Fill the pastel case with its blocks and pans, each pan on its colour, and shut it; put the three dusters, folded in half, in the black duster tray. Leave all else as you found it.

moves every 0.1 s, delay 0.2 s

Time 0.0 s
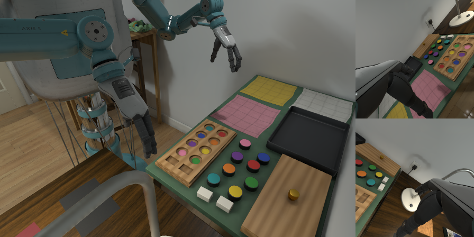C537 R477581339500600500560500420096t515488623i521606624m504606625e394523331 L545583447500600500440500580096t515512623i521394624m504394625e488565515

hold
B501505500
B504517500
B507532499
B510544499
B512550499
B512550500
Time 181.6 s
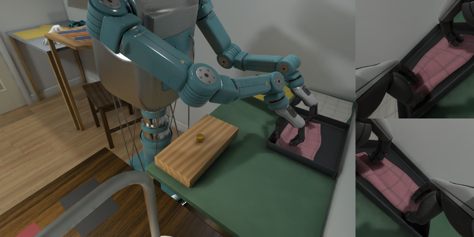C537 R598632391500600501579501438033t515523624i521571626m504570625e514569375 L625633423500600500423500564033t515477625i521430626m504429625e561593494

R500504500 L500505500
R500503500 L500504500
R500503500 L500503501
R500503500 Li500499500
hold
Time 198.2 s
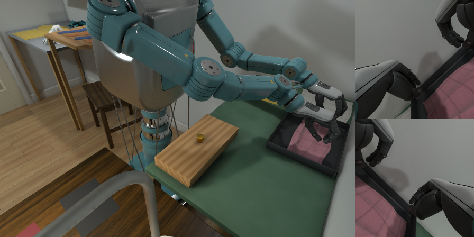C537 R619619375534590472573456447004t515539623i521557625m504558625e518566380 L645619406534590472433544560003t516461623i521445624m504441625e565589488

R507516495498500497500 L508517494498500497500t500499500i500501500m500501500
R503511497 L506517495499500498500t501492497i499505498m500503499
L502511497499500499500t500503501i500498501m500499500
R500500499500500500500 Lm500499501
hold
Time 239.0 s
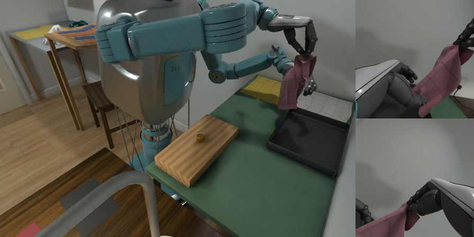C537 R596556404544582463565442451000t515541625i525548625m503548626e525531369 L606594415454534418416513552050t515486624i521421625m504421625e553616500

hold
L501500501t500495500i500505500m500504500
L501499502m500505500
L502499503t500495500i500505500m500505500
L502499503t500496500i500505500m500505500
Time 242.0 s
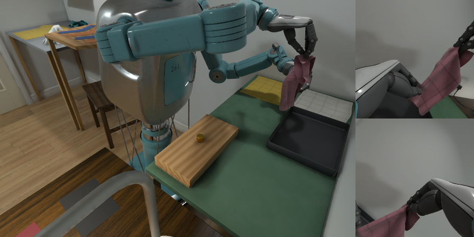C537 R596557404544582463565442451000t515541625i525548625m503548626e525531369 L607593416454534418416513552000t514463625i520450625m505451625e553616500

hold
hold
hold
hold
hold
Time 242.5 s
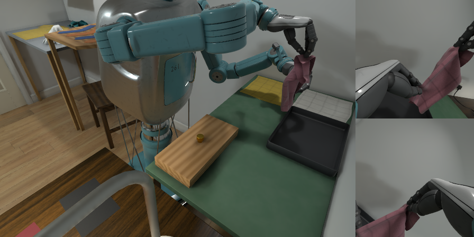C537 R596557404544582463565442451000t515541625i525548625m503548626e525531369 L607593416454534418416513552000t514463625i521451625m505451625e554616500

hold
hold
L501500501
R501501499501500500500 L502500501502500498500
R501502498502500501500 L504499502504500496500
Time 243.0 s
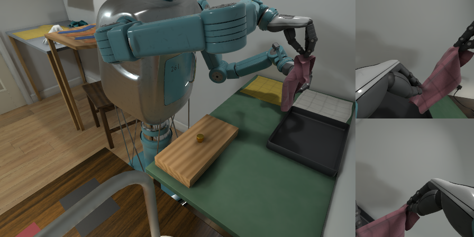C537 R596557404544582463565442451000t515541625i525548625m503548626e525531369 L607593416454534418416513552000t514463625i521451625m505451625e554616501

R501503497502500502500 L506498503506500495500
R501505496502500502500 L508497504508500494500
R502507495503501503500 L509497505511500492500
R502508494503501503500 L510496505512500491500
R502508494503500504500e498498496 L511495505512500490500
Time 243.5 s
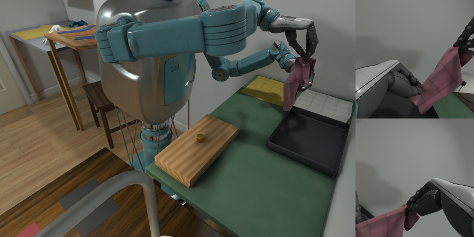C537 R597559402542584465567446449000t515541625i525548625m503548626e525532367 L610593418458546422417515554000t514463625i521451625m505451625e560612503

R502509494503500504500e497494496 L511495505512500490500
R502510494504500504500e497497495 L510494505512500490500
R502511494504500504500e497502493 L510494505513500489500
R501512493504500505500 L509494504513500489500
R502511493504500505500 L509493503512500490500
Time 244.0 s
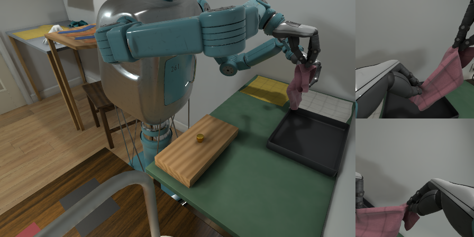C537 R598564400536589471570454445000t515541625i525548625m503548626e524532365 L616591421469569435420517557000t514463625i521451625m505451625e570605505

R502510494504500504500 L508492503512500490500
R502510495504500504500 L507491502513500490500
R502509494504500505500 L506490501513500490500
R502509494504500505500 L506489500512500490500
R502510494504499505500 L506489499512500490500
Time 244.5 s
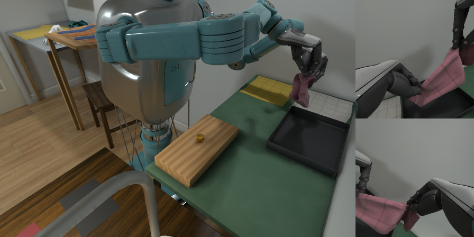C537 R598570396528593477573464442000t515541625i525548625m503548626e523535362 L621588423484587454423519561000t514463625i521451625m505451625e578597505

R503509494504500505500 L505488499512500490500
R503508494504500505500 L504487498513500490500
R503508496504500504500 L503487497512500490500
R502507495503500504500 L502488496511501491500
R502505496503500504500 L501490496509501493500
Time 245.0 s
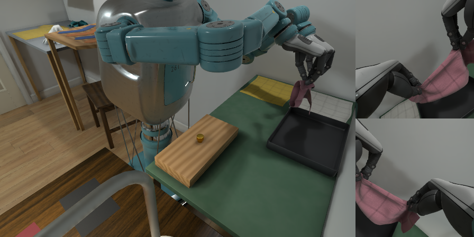C537 R600574394519597485576475440000t515541625i525548625m503548626e523538360 L624582423502597475427518566000t514463625i521451625m505451625e586588500

R502504497502500503500 L501491497507500494500
R501503498502500502500 L501494499505500496500
R500502499 L501497499503500498500
R500501499 L501499499501500499500
hold
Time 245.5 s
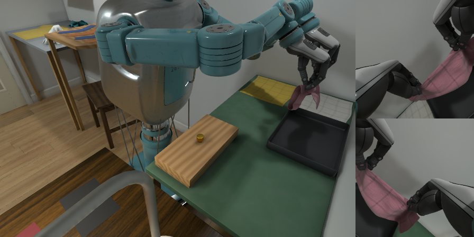C537 R600577392514598489577482439000t515541625i525548625m503548626e523539360 L625577422512599488429517568000t514463625i521451625m505451625e589582497

hold
hold
hold
hold
hold
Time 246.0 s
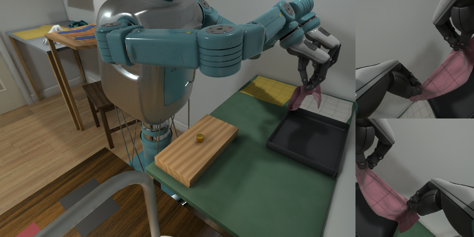C537 R600577392514598489577482439000t515541625i525548625m503548626e523540360 L625577422513598488429517568000t514463625i521451625m505451625e589582496

hold
hold
hold
hold
R500501499501500500500 L500499500500500499500
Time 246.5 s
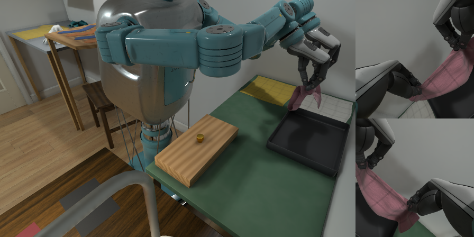C537 R600577392514598489577482439000t515541625i525548625m503548626e523540360 L625577422513598488429517568000t514463625i521451625m505451625e589582496

R500502499502500498500 L499497500501500498500
R499504499505500496500 L498495499501500497500
R499505499507500494500e493506487 L498493498501500495500
R499507498509499493500e491509484 L498491498501500493500
R499509498511499491500e489514482 L498489498501500492500
R500510498512500490500 L497489497502501492500
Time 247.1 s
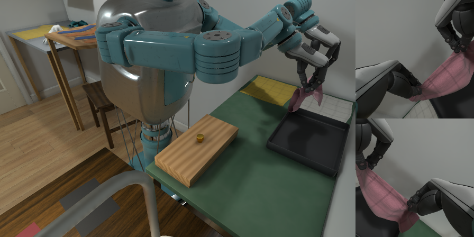C537 R600579392522598499576482438000t515541625i525548625m503548626e520543355 L625574421521597490431522569000t514463625i521451625m505451625e589582496

R501510499513500490500 L497489496502501492500
R502510500513500490500 L498488496502501491500
R502510501512500490500 L498489497501501491500
R503509502512500490500 L497489497501501492500
R504509503513500490500 L497489497502501492500
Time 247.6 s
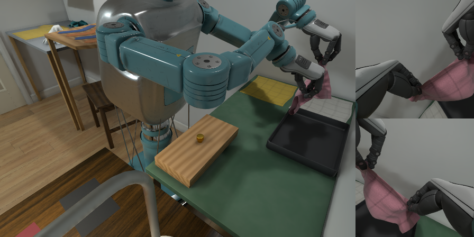C537 R601584392540590520573483434000t515541625i524548625m503548626e513553347 L624568420536593492436531570000t514463625i521451625m505451625e590579495

R505509503513500490500e489520493 L498490496502501492500
R505509504512500490500e490520496 L498491496502501492500
R506509505512500490500e491522498 L498491496501502492500
R506509506512500490500e492523500 L498492496501502492500
R506508505510500491500 L498493497501501494500
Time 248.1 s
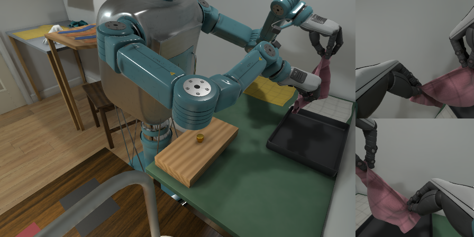C537 R605588395555574539570485430000t515541625i524547625m503548626e508565344 L623563418549587494443538573000t514463625i521451625m505451625e591577493

R505506504508500493500 L498494498501501495500
R503504503506500495500 L499496499501501496500
R502503502504500497500 L500498499
hold
hold
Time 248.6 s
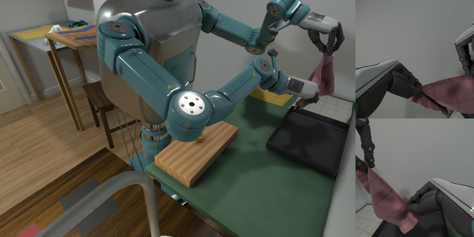C537 R607591398562561548568487428000t515541625i524547625m503548626e505573345 L623560417556583494447541574000t514463625i521451625m505451625e591576493

R500500500
hold
hold
hold
hold
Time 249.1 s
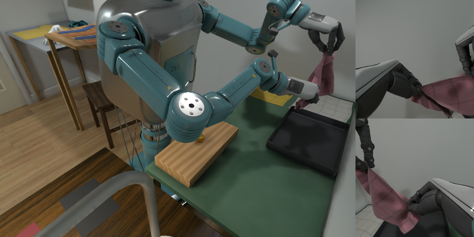C537 R607591398563561549568487428000t515541625i524547625m503548626e505573345 L623560417556583494447541574000t514463625i521451625m505451625e591576493

hold
Rt502519493i495490496m502494496
Rt501502498i497502500m501508500
Rt501479500i499523502m500524500
Rt502468500i501536501m500535500
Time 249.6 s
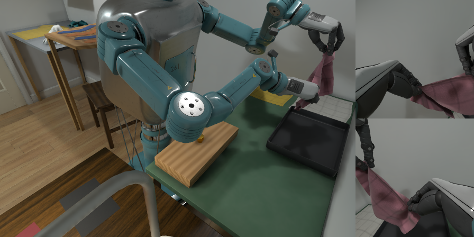C537 R607591398563561549568487428000t513541625i521549625m504551627e505573345 L623560417556583494447541574000t514463625i521451625m505451625e591576493

Rt502469500i499534499m501527499
Rt500483499i499520497m501515498
Ri499506499
Rt500499500
hold
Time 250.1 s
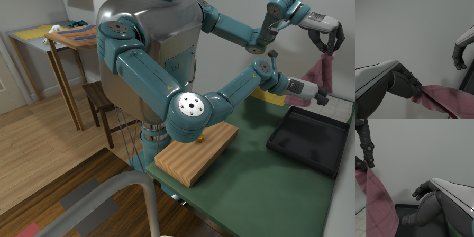C537 R607591398563561548568487428060t515509624i521585625m504584625e505573345 L623560417556583494447541574000t513463625i521451625m505451625e591576493

hold
hold
hold
hold
hold
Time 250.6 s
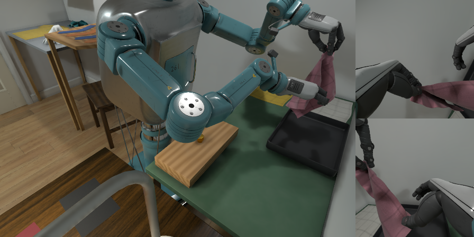C537 R607591398563561549568487428061t515509624i521585626m504584625e505573345 L623560417556583494447541574000t513463625i521451625m505451625e591576493

hold
hold
hold
hold
hold
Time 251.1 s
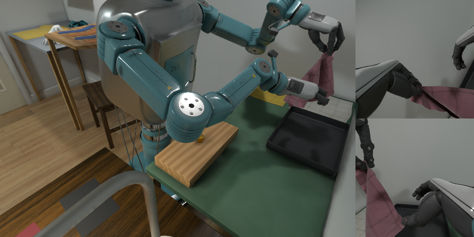C537 R607591398563561549568487428061t515509625i521585626m504584625e505573345 L623560417556583494447541574000t513463625i521451625m505451625e591576493

hold
hold
hold
hold
hold
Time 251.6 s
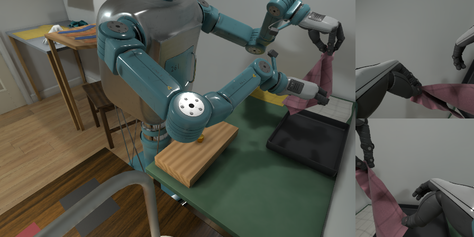C537 R607591398563561549568487428061t515509625i521585626m504584625e505573345 L623560417556583494447541574000t513463625i521451625m505451625e591576493

hold
hold
hold
hold
hold
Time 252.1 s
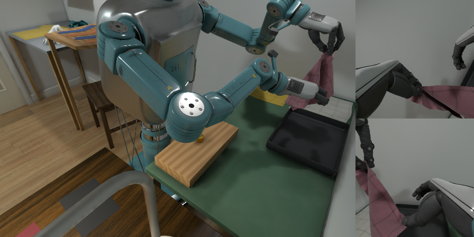C537 R607591398563561549568487428061t515509625i521585626m504584625e505573345 L623560417556583494447541574000t513463625i521451625m505451625e591576493

hold
hold
hold
hold
hold
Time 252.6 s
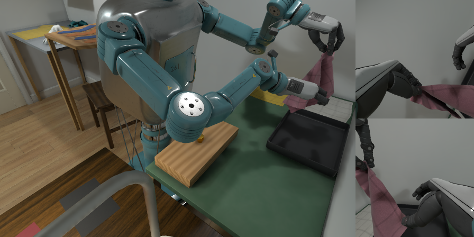C537 R607591398563561549568487428061t515509625i521585626m504584625e505573345 L623560417556583494447541574000t513463625i521451625m505451625e591576493

hold
hold
hold
hold
hold
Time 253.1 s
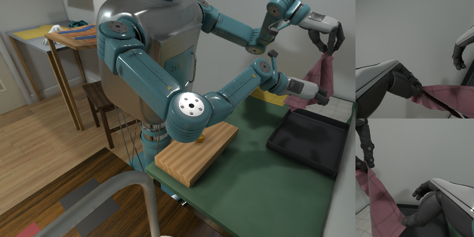C537 R607591398563561549568487428061t515509625i521585626m504584625e505573345 L623560417556583494447541574000t513463625i521451625m505451625e591576493

hold
hold
hold
hold
hold
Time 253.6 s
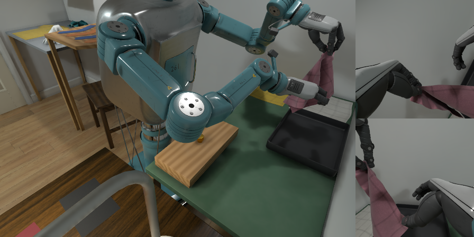C537 R607591398563561549568487428061t515509625i521585626m504584625e505573345 L623560417556583494447541574000t513463625i521451625m505451625e591576493

hold
hold
hold
hold
hold
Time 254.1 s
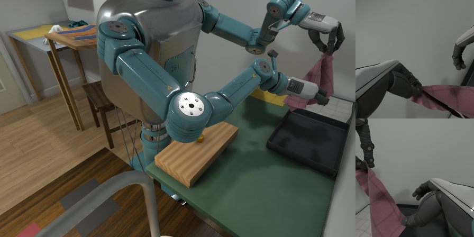C537 R607591398563561549568487428061t515509625i521585626m504584625e505573345 L623560417556583494447541574000t513463625i521451625m505451625e591576493

hold
hold
hold
hold
hold
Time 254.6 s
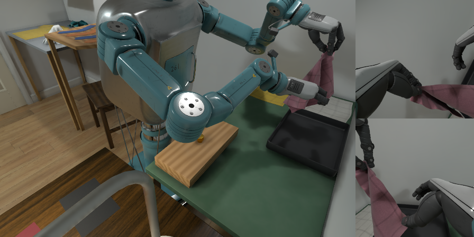C537 R607591398563561549568487428061t515509625i521585626m504584625e505573345 L623560417556583494447541574000t513463625i521451625m505451625e591576493

hold
hold
hold
hold
hold
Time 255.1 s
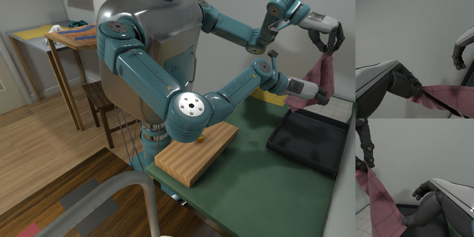C537 R607591398563561549568487428061t515509625i521585626m504584625e505573345 L623560417556583494447541574000t513463625i521451625m505451625e591576493

hold
hold
hold
hold
hold
hold
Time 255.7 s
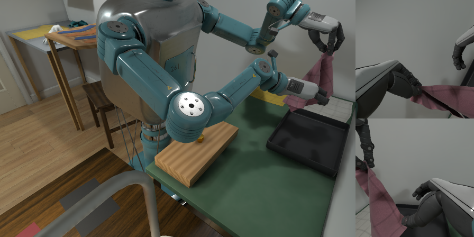C537 R607591398563561549568487428061t515509625i521585626m504584625e505573345 L623560417556583494447541574000t513463625i521451625m505451625e591576493

hold
hold
hold
hold
hold
hold
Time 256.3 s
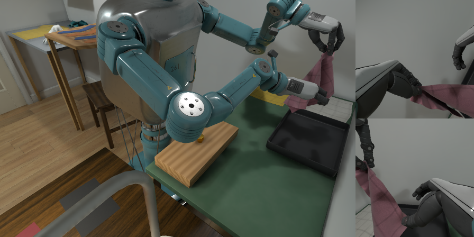C537 R607591398563561549568487428061t515509625i521585626m504584625e505573345 L623560417556583494447541574000t513463625i521451625m505451625e591576493

hold
hold
hold
hold
hold
hold
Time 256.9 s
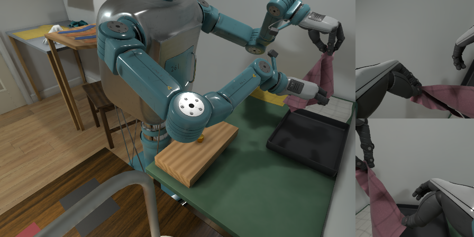C537 R607591398563561549568487428061t515509625i521585626m504584625e505573345 L623560417556583494447541574000t513463625i521451625m505451625e591576493

hold
hold
hold
hold
hold
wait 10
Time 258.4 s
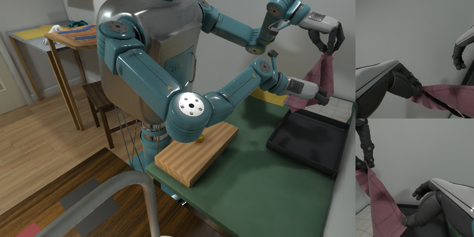C537 R607591398563561549568487428061t515509625i521585626m504584625e505573345 L623560417556583494447541574000t513463625i521451625m505451625e591576493

hold
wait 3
R500501500501498499500t500501500m500499501
R501503500503496499500t500505500i500496500m500495501
R502506500506492499500m500495500
R503507500508489498500i500496500
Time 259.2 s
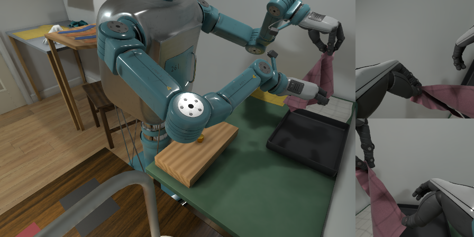C537 R608591398562560551570488430059t515510625i521584626m504583626e504573344 L623560417556583494447541574000t513463625i521451625m505451625e591576493

R503508499509487497500t500503500
R503509500509486497500t500509499i500494499m500497499
R503509501509487498500t500502500i500498500m500499500
R504508501509487498500t500499500i500501500m500500501
R504508504508488497500t500496500i500502500
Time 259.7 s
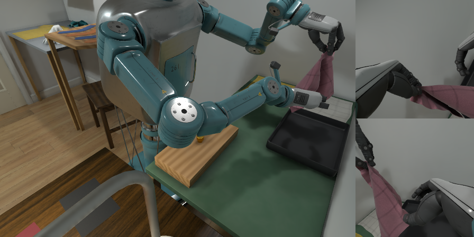C537 R609595399550548573584494446044t515518624i521577625m504578625e501574342 L623560417556583494447541574000t513463625i521451625m505451625e591576493

R505507507507490497500m500501500
R506507511506492498500
R507506512504494499500
R505505511503496500500
R503503507502497500500
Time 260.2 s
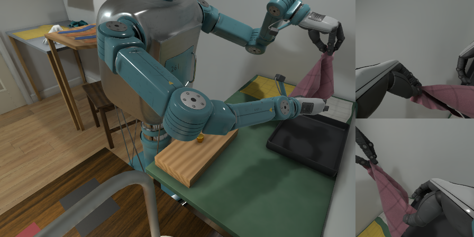C537 R611599404537536585592496461050t515515624i521579625m504579625e506568344 L623560417556583494447541574000t513463625i521451625m505451625e591576493

R501502503
hold
hold
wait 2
Rt500505500i500495500m500495500
R500500501
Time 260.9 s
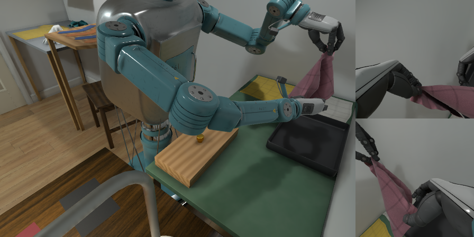C537 R612600406535535587593497464050t515515624i521579625m504579625e508567345 L623560417556583494447541574000t513463625i521451625m505451625e591576493

Rt500505500i500495500m500495500
Rt500504500i500496500m500495500
Rt500504500i500496500m500495500
Ri500496500m500495500
Rt500504500i500496500m500495500
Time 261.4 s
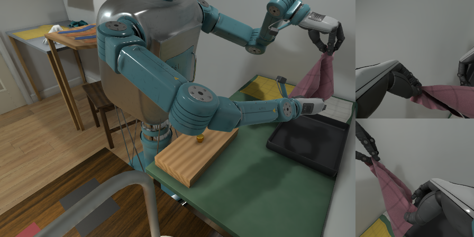C537 R612600406535535587593497464036t515521624i521572625m504572625e508567345 L623560417556583494447541574000t513463625i521451625m505451625e591576493

Rt500504500i500496500m500495500
Rt500504500i500496500m500495500
Rt500504500i500496500m500495500
Rt500504500i500496500m500495500
Rt500504500i500496500m500495500
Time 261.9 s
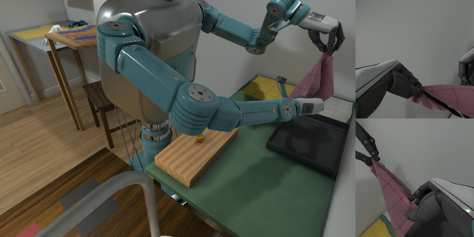C537 R612600406535535587593497464024t515526624i521566625m504564625e508567345 L623560417556583494447541574000t513463625i521451625m505451625e591576493

Rt500504500i500496500m500495500
Rt500504500i500495500m500495500
Rt500504500i500495500m500495500
Rt500504500i500495500m500495500
Rt500504500i500495500m500495500
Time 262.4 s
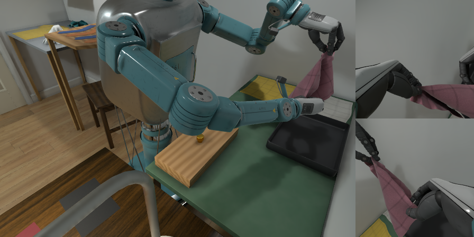C537 R612600406535535587593497464011t516532624i521559625m504557625e508567345 L623560417556583494447541574000t513463625i521451625m505451625e591576493

Rt499505500i500495500m500495500
Rt499505500i500495500m500495500
Rt500505500i500495500m500495500
Rt500505500i500494499m500496500
Rt500507499i500494498
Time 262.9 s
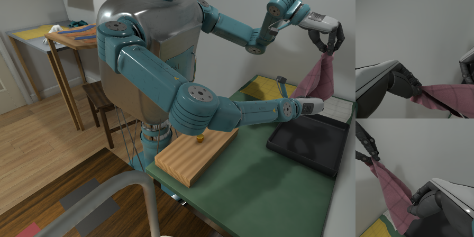C537 R612600406535535587593497464000t515537625i521553626m504550626e508567345 L623560417556583494447541574000t513463625i521451625m505451625e591576493

Rt500505499i500497499
Rt501512496i499493497m500494497
Rt502519493i498488495m501491495
Rt502524490i498485493m501490494
Rt502523491i498485494
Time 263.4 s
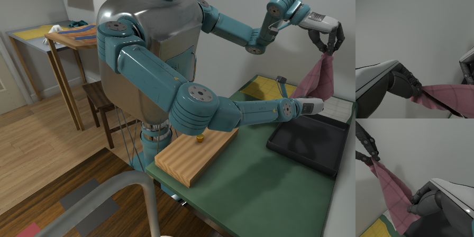C537 R612600406535535587593497464000t515538625i521551626m504549627e508567345 L623560417556583494447541574000t513463625i521451625m505451625e591576493

R501500501
hold
R500501501
R500501501
hold
hold
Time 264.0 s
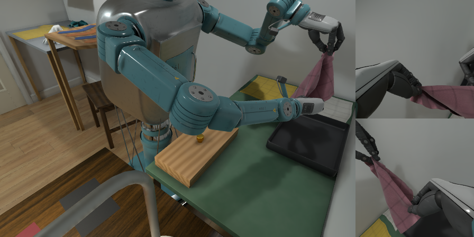C537 R612600406535535587593497464000t513538625i517551625m504548626e509568346 L623560417556583494447541574000t513463625i521451625m505451625e591576493

hold
hold
hold
hold
hold
hold
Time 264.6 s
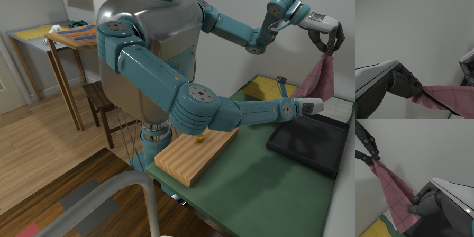C537 R612600406535535587593497464000t513538625i517551625m504548626e509568346 L623560417556583494447541574000t513463625i521451625m505451625e591576493

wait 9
R500500500499501500500
R499499499498502500500
R497498497497504501500 L500501501
R496497495495505502500 L501502501501500501500
R495496494492507502500e491508495 L501503501501499501500
R494495492490509502500 L502504501501499502500
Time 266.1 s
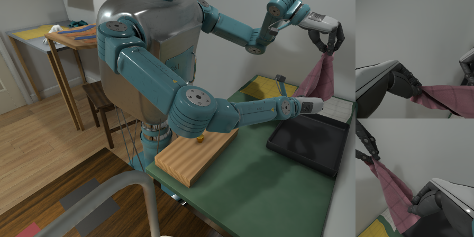C537 R612600405538538584592496460000t513538625i517551625m504548626e506571345 L623560417556583494447541574000t513463625i521451625m505451625e591576493

R494494491489511503500 L501504501501499502500
R494494490489511503500 L502504501501499502500
R493494491488511503500 L502504501501499502500
R493494491488511504500 L502504501501500502500
R494493492488509505500 L502505502500499503500
